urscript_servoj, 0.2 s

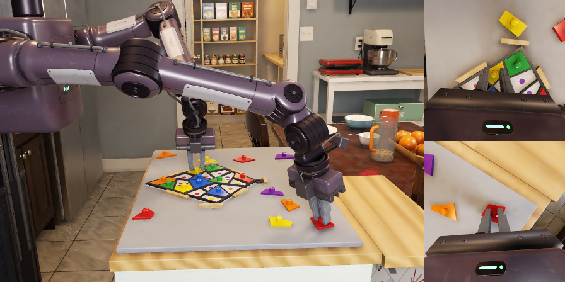R joints 90 14 -131 28 -46 38 -92, 738 -256 34, 25 17 -95, 58 -81 0, 13. L joints 108 3 -126 92 -73 15 84, 457 81 37, 0 31 -95, 100 1 0, 21. Torso joints 758. Base. Camera 497 -1047 443, 1 96 -28, 100 -1 -2
servoj([1.5775, 0.2452, -2.2886, 0.4828, -0.8076, 0.6651, -1.5994]) # right
rq_move(225) # right
servoj([1.8821, 0.0480, -2.1988, 1.6024, -1.2780, 0.2705, 1.4640]) # left
rq_move(206) # left
set_torso([0.758])
set_base([0.000, 0.000, 0.0000])

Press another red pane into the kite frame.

servoj([1.5763, 0.2434, -2.2903, 0.4803, -0.8069, 0.6676, -1.5989]) # right
rq_move(255) # right
